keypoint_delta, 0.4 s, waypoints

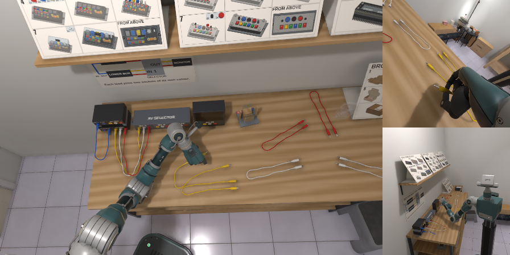R -68 1212 398, 16 97 18, 50 8 -86, 0, tips 17 35 106, 19 56 108, 7 44 64, -10 41 57, -22 41 52. Base. Camera 1276, -9 91 42, 100 10 0

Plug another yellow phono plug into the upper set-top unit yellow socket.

R403472471469497519477500525t501511494i502489493m500501499r499501499l500501499 B500500500
